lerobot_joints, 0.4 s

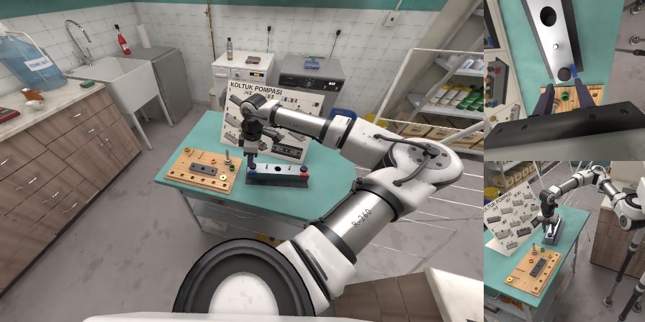R joints 62 103 -89 117 -77 85 149, 673 -23 983, 0 1 -100, -100 8 0, 39. Torso joints 666. Camera 248 2 1455, 66 1 -75, 2 -100 0
{"j1.pos": 62.5, "j2.pos": 103.3, "j3.pos": -88.9, "j4.pos": 116.7, "j5.pos": -77.5, "j6.pos": 84.7, "j7.pos": 148.7, "grip.pos": 36, "t1.pos": 666.3}

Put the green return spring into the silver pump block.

{"j1.pos": 57.2, "j2.pos": 100.5, "j3.pos": -86.6, "j4.pos": 114.6, "j5.pos": -78.9, "j6.pos": 88.4, "j7.pos": 112.1, "grip.pos": 36, "t1.pos": 665.2}
